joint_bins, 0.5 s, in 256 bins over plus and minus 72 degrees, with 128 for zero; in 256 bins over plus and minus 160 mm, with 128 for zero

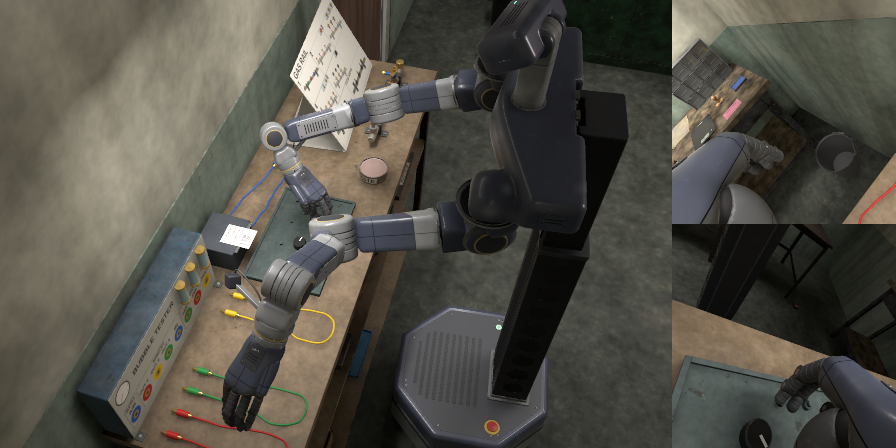R joints 4 67 -63 37 88 -105 -117, 504 -39 65, -1 0 -100, -86 51 1, 47, tips 14 16 125, 23 78 125, 6 78 125, -10 40 66, -21 39 60. L joints 15 85 50 74 -62 -90 -13, 451 611 341, 0 -1 -100, -41 -91 1, 96, tips 15 12 123, 21 -106 124, 4 -106 125, -13 -107 122, -28 -104 102. Torso joints 647. Base. Camera 166 1071 1428, 16 -61 -78, -98 -21 -3

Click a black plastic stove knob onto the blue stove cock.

124 124 127 119 124 134 119 98 129 133 128 128 125 128 128 124 128 128 128 128 128 128 128 128 128 128 128 128 128 128 255 128 128 128 128 128 128 128 128 128 128 128 128 128 128 128 128 128 128 128
